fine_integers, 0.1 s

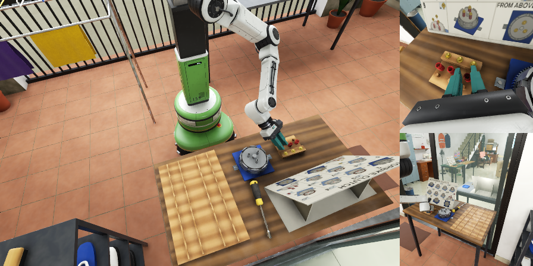R 702 235 34, 67 42 -61, 53 -85 0, 23. Base. Camera 1072 -222 884, -55 10 -83, 28 96 -7
70178,23527,3440,-25200,-7231,-12328,2287,0,0,0

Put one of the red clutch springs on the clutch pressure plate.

70186,23507,3437,-25211,-7221,-12332,1587,1,-8,-1
